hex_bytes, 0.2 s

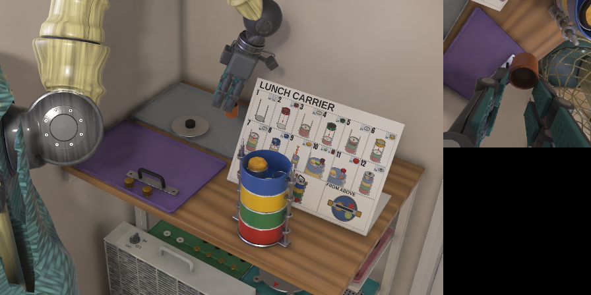R 25 793 1303, -34 94 5, -10 2 -99, 31. Base. Camera 1985, 1 59 81, 100 -2 0

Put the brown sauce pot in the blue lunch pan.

A239F87798027FF80EC77800800800
